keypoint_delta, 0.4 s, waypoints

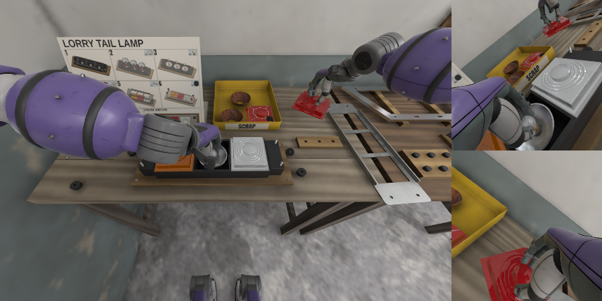R 327 367 501, 0 100 0, -5 0 100, 33, tips 16 22 124, 23 70 125, 6 71 125, -10 42 56. L -40 391 270, 6 100 4, -37 6 -93, 14, tips 14 -34 123, 24 -63 125, 5 -64 125, -10 -43 56. Base. Head 0 54. Camera 435, 0 81 58, 100 0 0

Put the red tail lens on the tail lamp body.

R500500501499501514501501484t501518496i499491498m500490497r500500501 L500509501504499511493501485t505469486i497517494m500515493r500500500 B500500500 E500499
